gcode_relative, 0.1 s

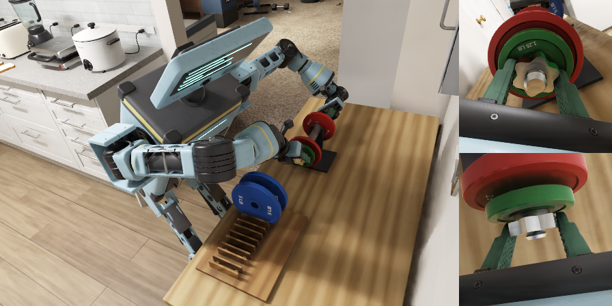R 364 231 93, 17 60 -78, 92 18 34, 52. L 311 476 99, 20 -98 -1, -72 -14 -68, 49. Base. Camera 875 -553 884, -59 52 -62, 73 67 -13

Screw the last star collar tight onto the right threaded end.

T1 G91 G1 X0.0 Y0.0 Z0.0 A0.0 B0.0 C0.0 S42.4
T2 G91 G1 X-0.2 Y-0.2 Z0.3 A0.0 B-0.8 C0.0 S39.5
